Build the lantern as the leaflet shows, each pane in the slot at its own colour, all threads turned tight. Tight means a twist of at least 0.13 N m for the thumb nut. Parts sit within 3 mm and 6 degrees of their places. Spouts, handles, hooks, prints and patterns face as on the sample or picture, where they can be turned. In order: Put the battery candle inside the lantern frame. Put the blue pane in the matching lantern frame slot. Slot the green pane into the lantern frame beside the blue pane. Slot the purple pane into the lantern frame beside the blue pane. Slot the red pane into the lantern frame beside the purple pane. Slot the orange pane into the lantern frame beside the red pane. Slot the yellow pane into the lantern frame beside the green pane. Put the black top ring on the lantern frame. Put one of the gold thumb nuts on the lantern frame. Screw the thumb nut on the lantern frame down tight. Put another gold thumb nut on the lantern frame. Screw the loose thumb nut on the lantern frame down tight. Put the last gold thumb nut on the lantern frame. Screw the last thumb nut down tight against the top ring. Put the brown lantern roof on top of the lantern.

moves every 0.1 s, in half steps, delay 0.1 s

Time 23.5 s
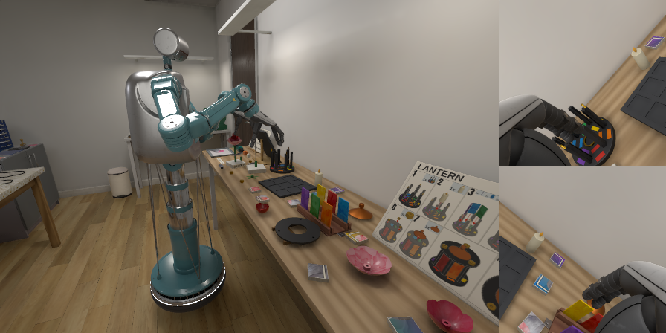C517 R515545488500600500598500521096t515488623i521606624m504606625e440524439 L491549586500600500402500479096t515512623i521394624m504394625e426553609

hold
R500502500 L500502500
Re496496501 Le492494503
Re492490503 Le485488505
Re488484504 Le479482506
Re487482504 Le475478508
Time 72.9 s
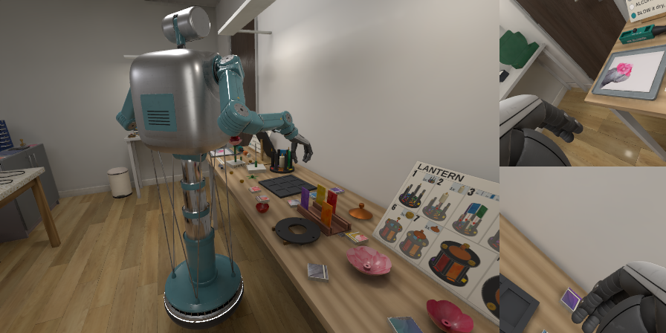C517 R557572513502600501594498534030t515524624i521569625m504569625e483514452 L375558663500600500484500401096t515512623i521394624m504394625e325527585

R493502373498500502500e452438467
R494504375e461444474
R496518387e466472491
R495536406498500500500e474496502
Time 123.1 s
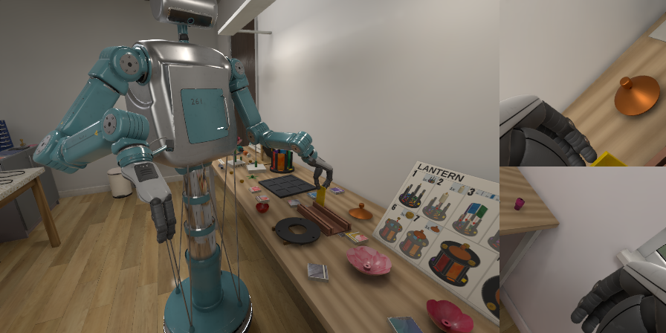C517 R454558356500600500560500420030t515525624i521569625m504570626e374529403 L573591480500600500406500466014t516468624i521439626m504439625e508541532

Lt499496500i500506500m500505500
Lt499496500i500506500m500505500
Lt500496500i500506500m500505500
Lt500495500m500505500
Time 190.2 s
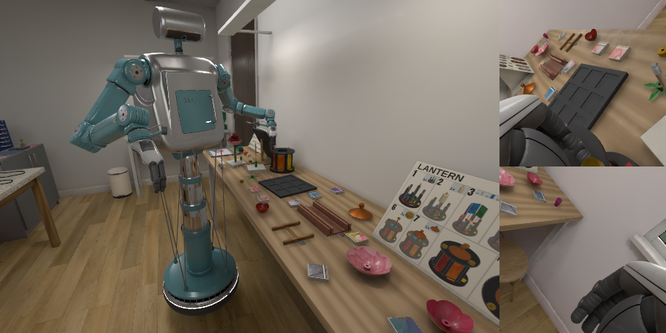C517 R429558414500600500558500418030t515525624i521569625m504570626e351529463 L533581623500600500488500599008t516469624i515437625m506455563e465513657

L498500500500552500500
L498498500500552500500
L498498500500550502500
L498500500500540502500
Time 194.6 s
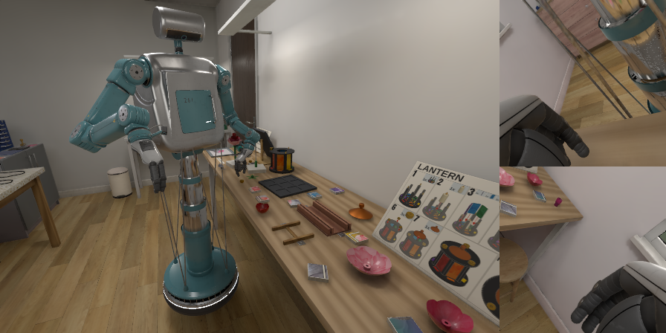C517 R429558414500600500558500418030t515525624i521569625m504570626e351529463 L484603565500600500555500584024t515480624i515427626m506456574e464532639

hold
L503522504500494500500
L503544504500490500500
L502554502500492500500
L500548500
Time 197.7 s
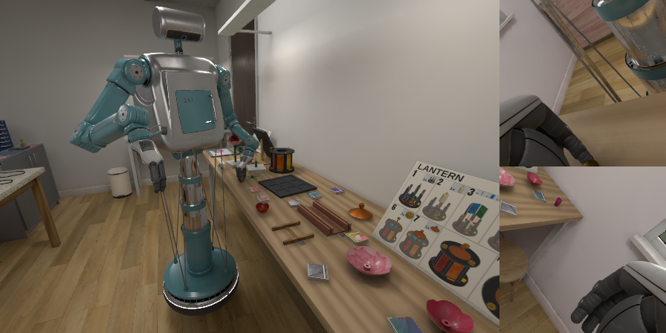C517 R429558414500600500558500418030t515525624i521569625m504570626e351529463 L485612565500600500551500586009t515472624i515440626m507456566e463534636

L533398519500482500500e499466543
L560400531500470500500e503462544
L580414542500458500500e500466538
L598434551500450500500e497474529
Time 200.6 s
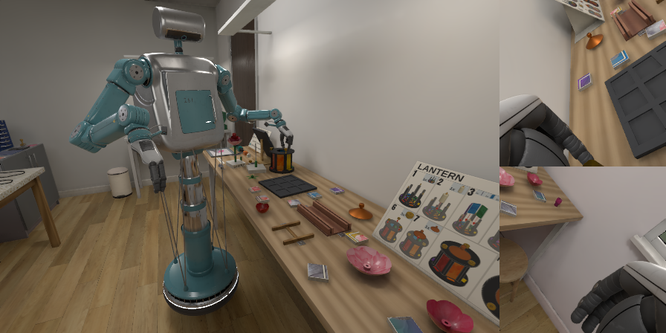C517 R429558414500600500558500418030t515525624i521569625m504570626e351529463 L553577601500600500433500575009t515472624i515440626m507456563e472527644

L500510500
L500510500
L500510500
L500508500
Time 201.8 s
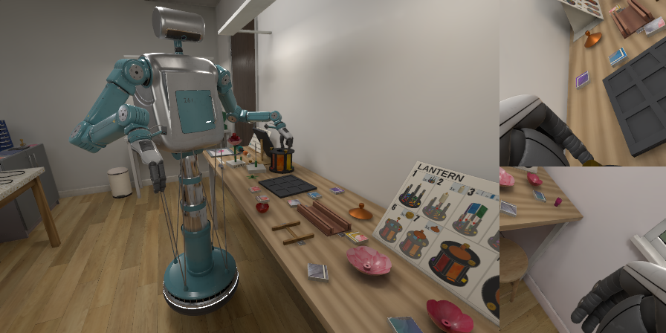C517 R429558414500600500558500418030t515525624i521569625m504570626e351529463 L553581601500600500433500575012t515474624i515439626m507455563e472527643

Lt500502500i499498500
Lt500504500i499493499m500500502
Lt500503500i500494499m500502504
Lt500501500m500500507
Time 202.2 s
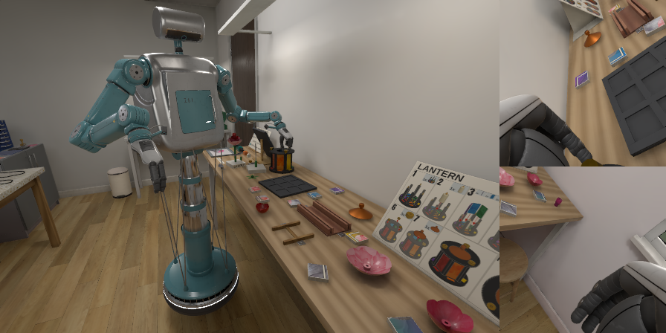C517 R429558414500600500558500418030t515525624i521569625m504570626e351529463 L553581601500600500433500575017t515477624i515434626m507456564e472527643

Lt500498500i500499500m500500505
Lt500497500m499499506
Lm499500502
Lm500500502
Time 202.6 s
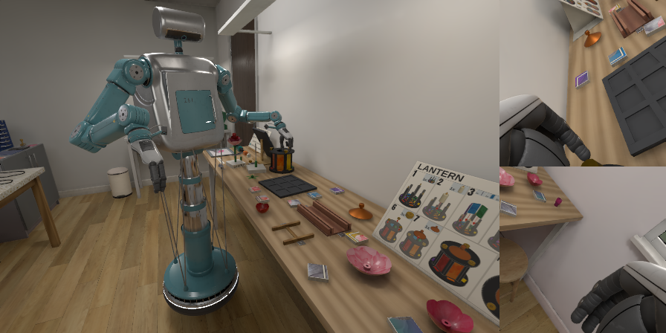C517 R429558414500600500558500418030t515525624i521569625m504570626e351529463 L553581601500600500433500575017t515475624i515431625m506457572e472527643

Lm500500502
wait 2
L494500501
L485498505
L476498504
L474500500
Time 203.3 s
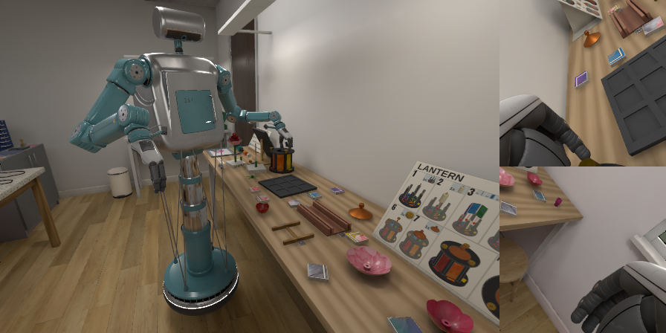C517 R429558414500600500558500418030t515525624i521569625m504570626e351529463 L552581601500600500433500575016t515475624i515431625m506457574e471527644

L491502483
L522500464i501502500
L530500473i500501500
L517500503
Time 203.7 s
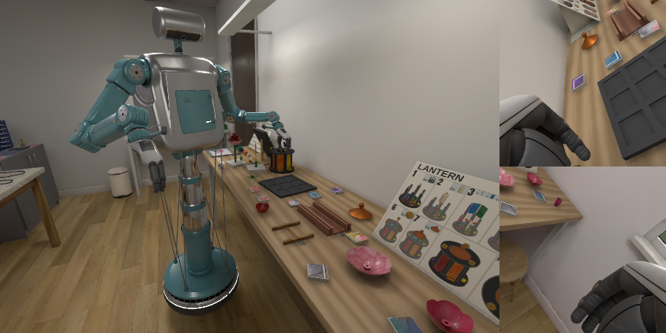C517 R429558414500600500558500418030t515525624i521569625m504570626e351529463 L550581599500600500433500575016t515475624i515431626m506457574e471528643

L508500523
L515498528500500498500
L524500520
L528500510t497498500
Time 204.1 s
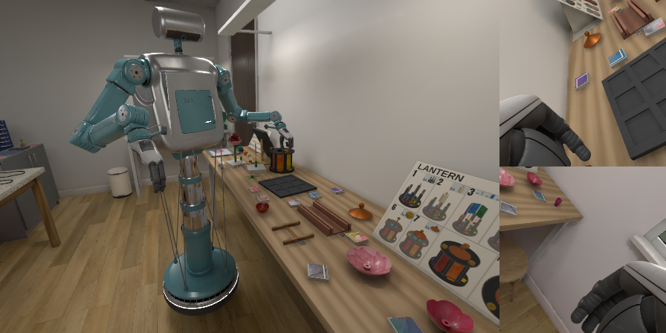C517 R429558414500600500558500418030t515525624i521569625m504570626e351529463 L553581599499600500433500575017t517476625i515431626m506457574e473527643

L507500517
L478500536
L470500527t500499500
L484500499t501500500
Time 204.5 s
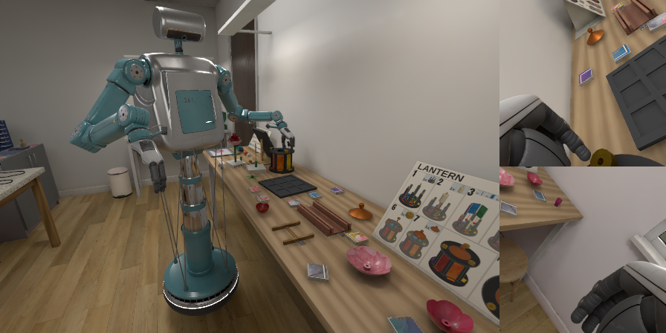C517 R429558414500600500558500418030t515525624i521569625m504570626e351529463 L555581605500600500433500575015t514474625i515431626m506457574e473526644

L492500475
L487502472
L476500480i501503499
L472500490
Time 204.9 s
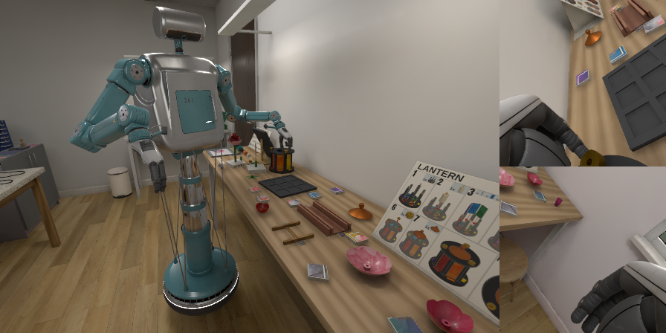C517 R429558414500600500558500418030t515525624i521569625m504570626e351529463 L553581603500600500433500575016t515474625i515430626m506457574e470527644

L493500481
L523502466i500503500
L530500475i500501500
L514500502i499500500
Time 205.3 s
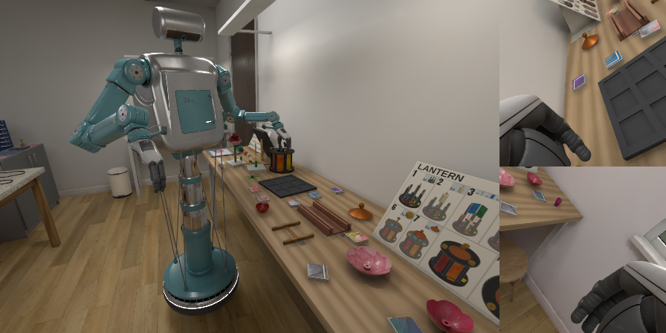C517 R429558414500600500558500418030t515525624i521569625m504570626e351529463 L551581598500600500433500575015t515474625i516432625m506457574e471528643

L508498523i500499500
L515500528
L524500520
L528500510t498498499
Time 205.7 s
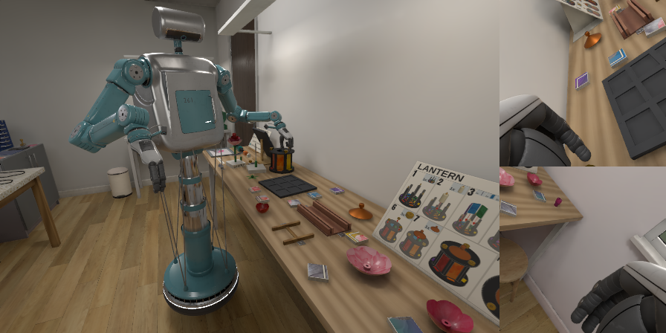C517 R429558414500600500558500418030t515525624i521569625m504570626e351529463 L554581600500600500433500575017t517476625i515432625m506457574e473527643

L509500517t498497499
L477500534
L468500526t500499500
L484500499
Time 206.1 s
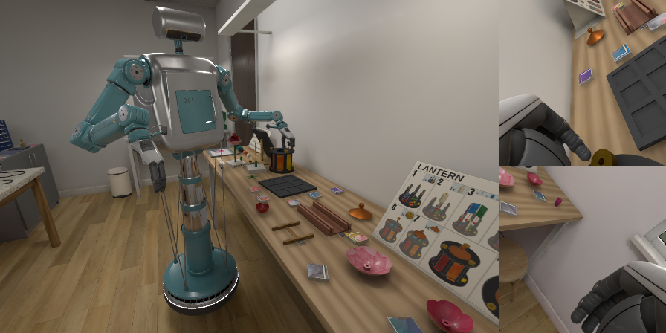C517 R429558414500600500558500418030t515525624i521569625m504570626e351529463 L555581604500600500433500575015t514474624i516432625m506457574e473526645

L492500477t501501500e494510489
L487500472
L476500480i500503500
L472502490
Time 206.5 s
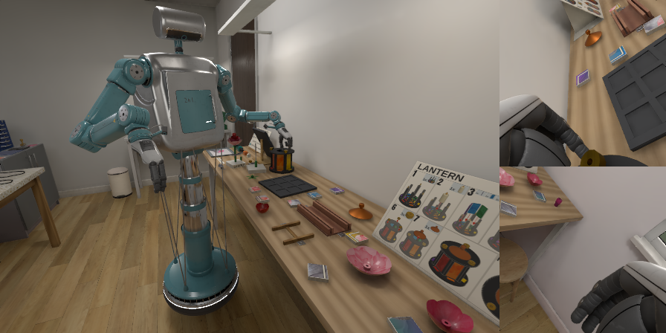C517 R429558414500600500558500418030t515525624i521569625m504570626e351529463 L552581602500600500433500575016t515475624i515430626m506457574e470527644

L493502483
L523500466i500503499
L530498473
L517500503i500499500
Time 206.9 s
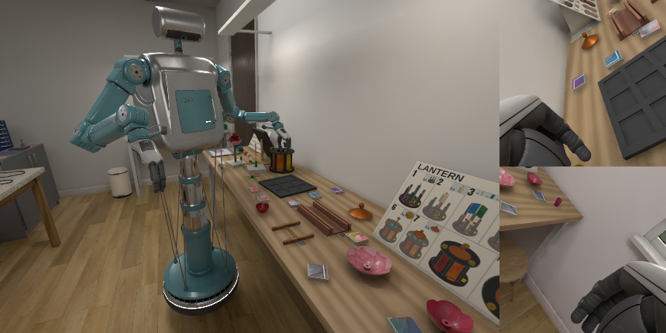C517 R429558414500600500558500418030t515525624i521569625m504570626e351529463 L551581598500600500433500575015t515475624i515432625m506457574e470528642

L508500523i500499500
L515500528t497498500
L524500520
L528500510t497497500
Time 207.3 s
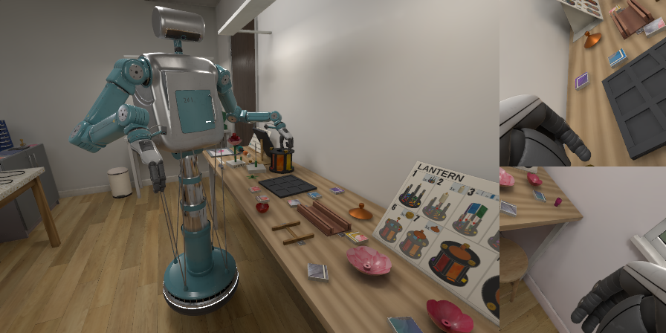C517 R429558414500600500558500418030t515525624i521569625m504570626e351529463 L554581600500600500433500575017t517476624i515432625m506457574e473528643

L511500504t498497500
L485500507t499497500
L477500506
Lt501500500
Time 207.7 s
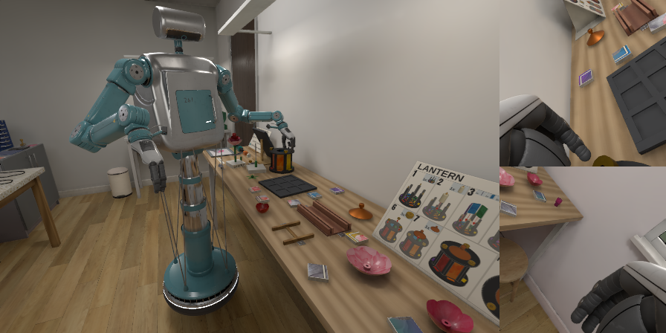C517 R429558414500600500558500418030t515525624i521569625m504570626e351529463 L557581602500600500433500575015t514475625i515432625m506457574e474527643

hold
Lt501501500
hold
L498500502
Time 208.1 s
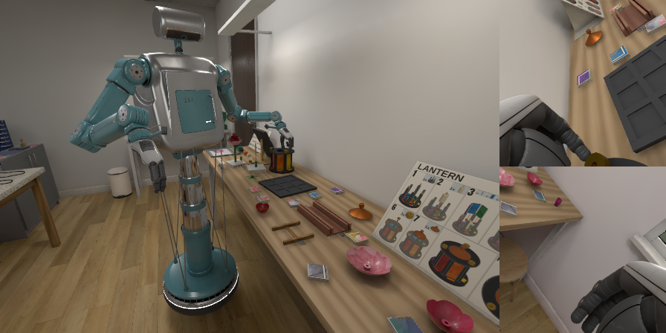C517 R429558414500600500558500418030t515525624i521569625m504570626e351529463 L554581602500600500433500575015t515474625i515432625m506457574e472527643

L495500507
L489500506
L485500494
L480500487
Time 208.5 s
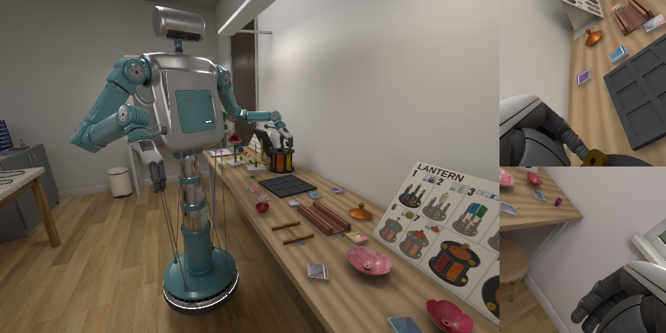C517 R429558414500600500558500418030t515525624i521569625m504570626e351529463 L553581603500600500433500575015t515475625i515431625m506457574e471527644

L474500488
L480500487i500502500
L508500472i500503500
L529500467
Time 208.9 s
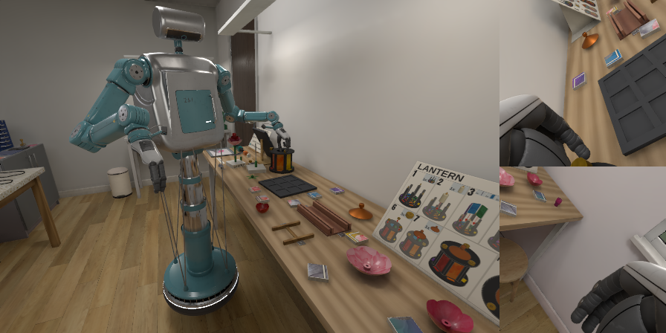C517 R429558414500600500558500418030t515525624i521569625m504570626e351529463 L549581601500600500433500575016t515475625i515431625m506457574e468527644

L524500488i500501500
L510500514
L510500527i500499500
L520500525
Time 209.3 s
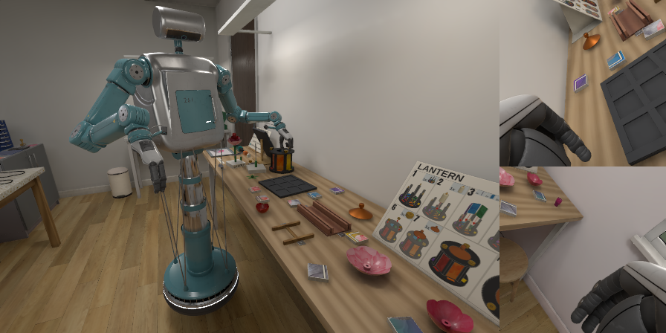C517 R429558414500600500558500418030t515525624i521569625m504570626e351529463 L553581598500600500433500575017t517476625i515432625m506457574e472528642

L527500514t497498499
L520500511
L492500526t498497499
L471500535
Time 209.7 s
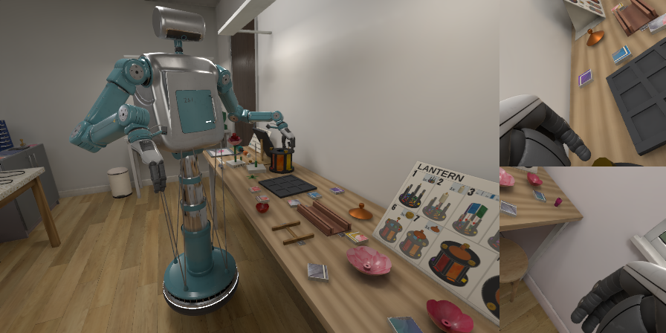C517 R429558414500600500558500418030t515525624i521569625m504570626e351529463 L557581602500600500433500575017t514476624i515431625m506457574e475527643

L476500514t501500500
L490500487
L490500473i500502500
L482500475i500503500
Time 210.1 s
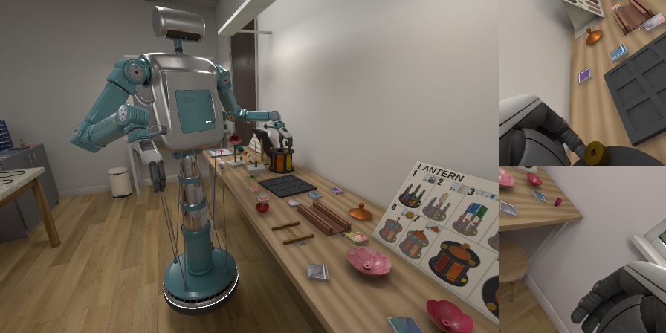C517 R429558414500600500558500418030t515525624i521569625m504570626e351529463 L553581605500600500433500575016t514474624i515430626m506457574e471526645

L473500484
L480502487
L508502474i500504499
L529500467
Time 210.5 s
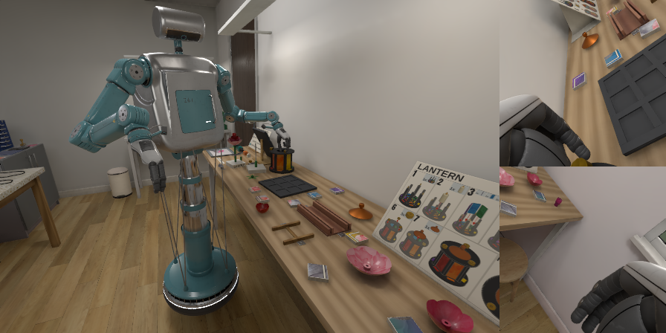C517 R429558414500600500558500418030t515525624i521569625m504570626e351529463 L549581601500600500433500575016t515475624i515430626m506457574e468527644

L524498488i500500499
L510500514i500499500
L510500527
L520500525
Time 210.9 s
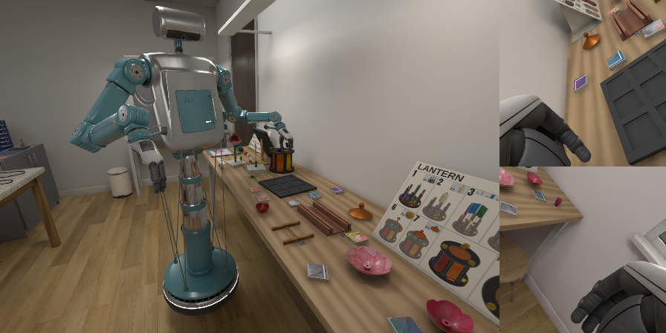C517 R429558414500600500558500418030t515525624i521569625m504570626e351529463 L553581598500600500433500575016t517476624i515433625m506457574e472528643

L527500514t497498500
L520500511
L492500526t498496500e487500506
L471498535
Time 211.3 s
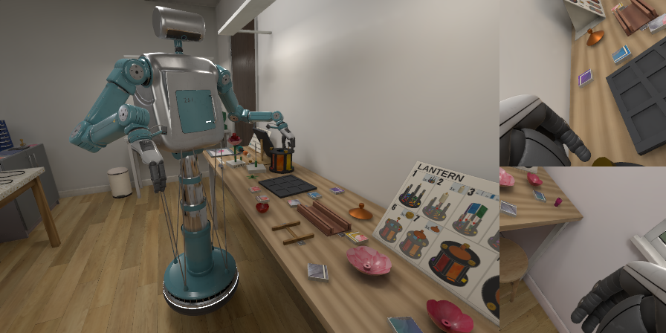C517 R429558414500600500558500418030t515525624i521569625m504570626e351529463 L556581601500600500433500575017t515477625i515432625m506457574e475526643

L476500514t501500500
L490500486
L489502471
L480502475
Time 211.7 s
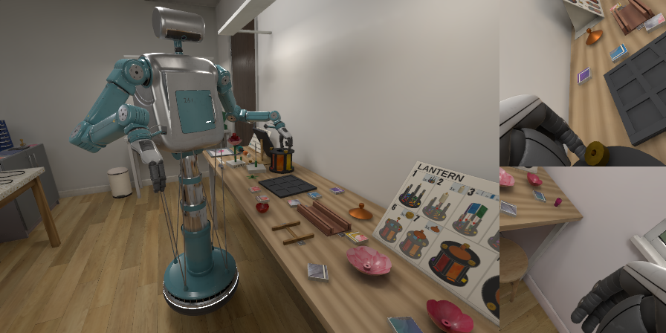C517 R429558414500600500558500418030t515525624i521569625m504570626e351529463 L553581604500600500433500575015t514474624i515431625m506457574e471527644

L473500486
L480500489i501502500
L508500474
L529500465i500502500
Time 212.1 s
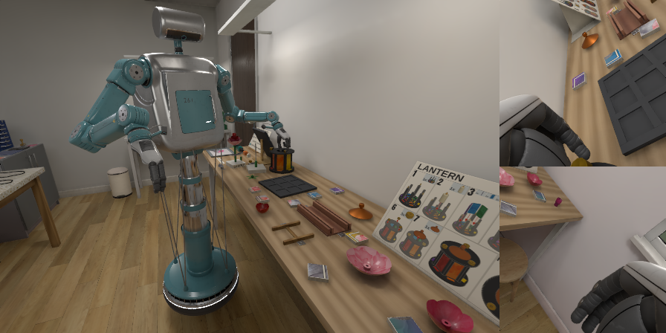C517 R429558414500600500558500418030t515525624i521569625m504570626e351529463 L549581601500600500433500575016t515474624i515431626m506457574e468528644

L524500486
L510500514i499500500
L510500527
L520500525
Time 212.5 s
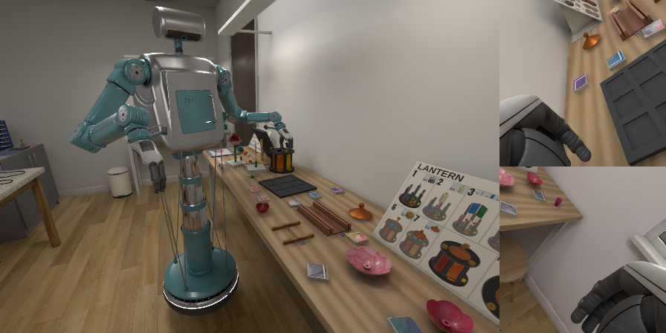C517 R429558414500600500558500418030t515525624i521569625m504570626e351529463 L553581598500600500433500575016t517476625i515432626m506457574e472528642

L529500516t497498500
L524500508t497497499
L497500505
L477500506
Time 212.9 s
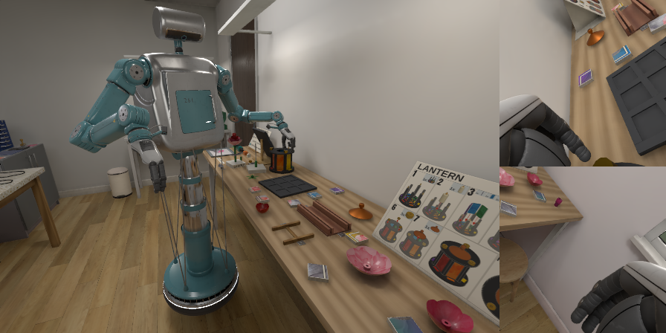C517 R429558414500600500558500418030t515525624i521569625m504570626e351529463 L557581601500600500433500575017t514476625i515432626m506457574e475527643

hold
L494500503t501500500
L500500500
Lt501501501
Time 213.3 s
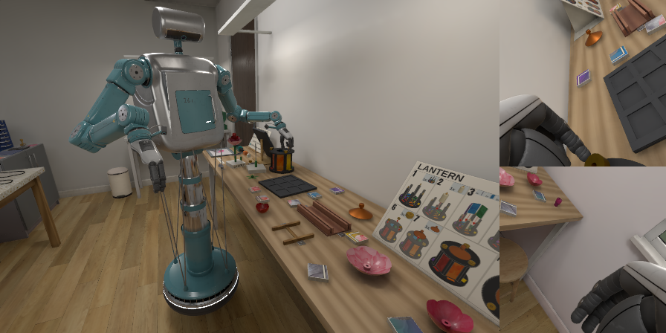C517 R429558414500600500558500418030t515525624i521569625m504570626e351529463 L554581602500600500433500575014t514474624i515432626m506457574e473527644

hold
L497500505
L493500509
L488500502
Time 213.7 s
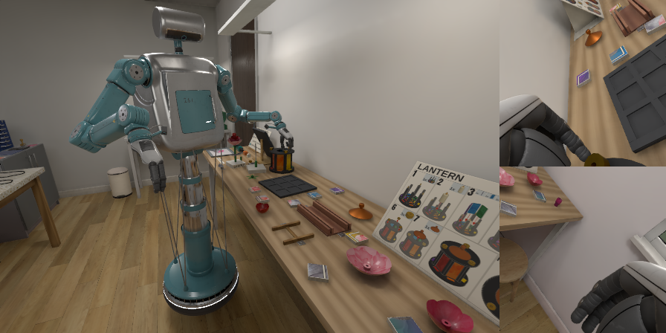C517 R429558414500600500558500418030t515525624i521569625m504570626e351529463 L554581602500600500433500575015t515475625i515432626m506457574e472527644

L482500489
L475500486
L472500490
L493500481i501502499
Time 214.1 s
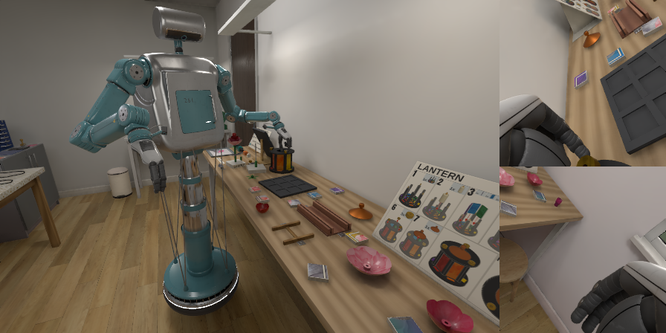C517 R429558414500600500558500418030t515525624i521569625m504570626e351529463 L550581601500600500433500575016t515475625i514430626m506457574e469527644

L523502466i501503499
L530500475i500501500
L516500501
L508500523i500499500
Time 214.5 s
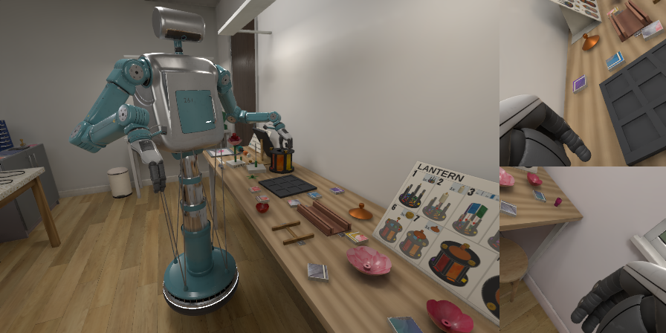C517 R429558414500600500558500418030t515525624i521569625m504570626e351529463 L552581596500600500433500575016t516476625i515432625m506457574e472528642

L515500528t498498499
L524500520
L528500510t498498499
L507500517t498497499
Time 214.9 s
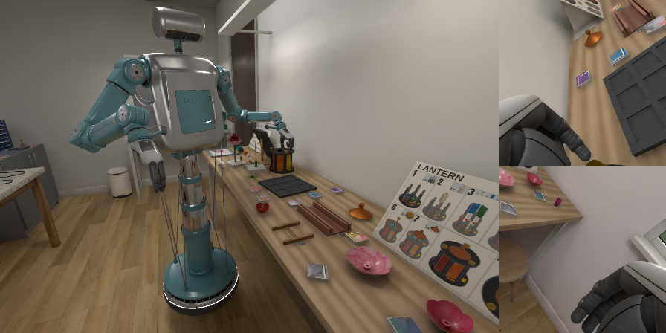C517 R429558414500600500558500418030t515525624i521569625m504570626e351529463 L555581601500600500433500575017t516476625i516432625m506457574e474527643

L477498534
L470500525
L486500498t501500500
L492500477
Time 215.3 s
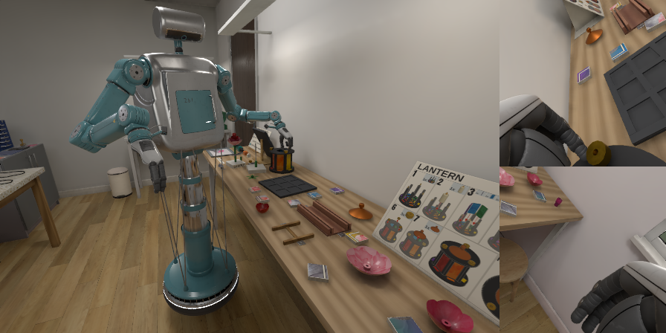C517 R429558414500600500558500418030t515525624i521569625m504570626e351529463 L553581606500600500433500575015t514474624i515430625m506457574e471526645

L485502472i500503500
L477500482
L472500490i500503500
L493500483i500503500e494510489
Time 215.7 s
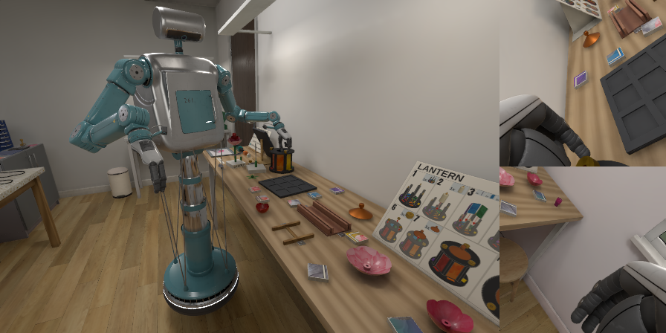C517 R429558414500600500558500418030t515525624i521569625m504570626e351529463 L550581601500600500433500575015t515474624i515430626m506457574e469527644

L522502464
L530500473i500501500
L517500503
L508500523i500499500
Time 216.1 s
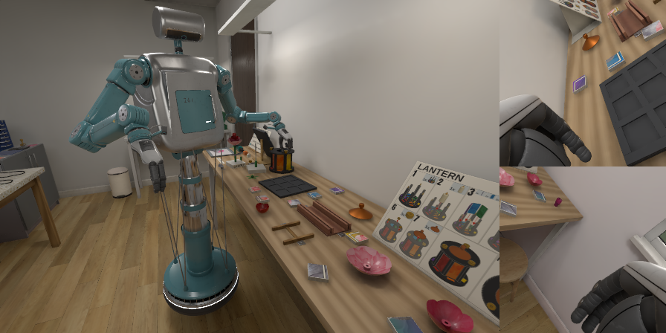C517 R429558414500600500558500418030t515525624i521569625m504570626e351529463 L552581596500600500433500575015t516475624i515433626m506457574e472529642

L513500528
L524500520t497499501
L530500511t497499500
L509498519t497498500
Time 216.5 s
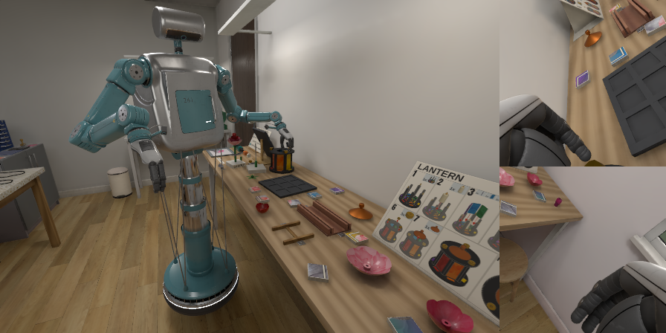C517 R429558414500600500558500418030t515525624i521569625m504570626e351529463 L555581601500600500433500575017t517477625i515432626m506457574e473527643

L478500536t498497500
L468500526t500499500
L483500497t501500500
L492500477
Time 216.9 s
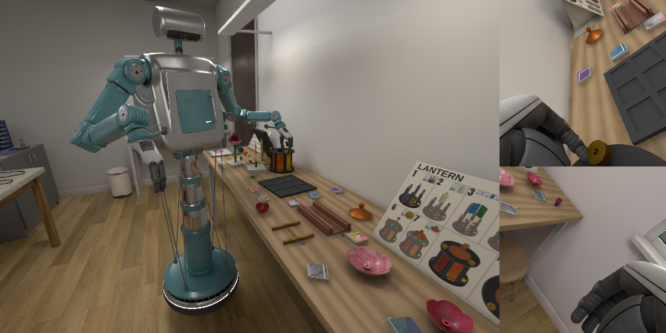C517 R429558414500600500558500418030t515525624i521569625m504570626e351529463 L553581606500600500433500575016t514475625i515430626m506457574e471526645

L488500474
L477500482i501502499
L472500490i500502499
L489502494i500503499
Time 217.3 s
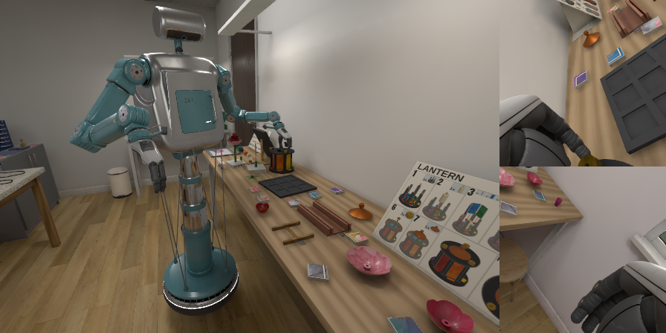C517 R429558414500600500558500418030t515525624i521569625m504570626e351529463 L551581601500600500433500575016t515475625i515430626m506457574e469527644

L515502495
L526500498i500503500
L521500505
Li500500501
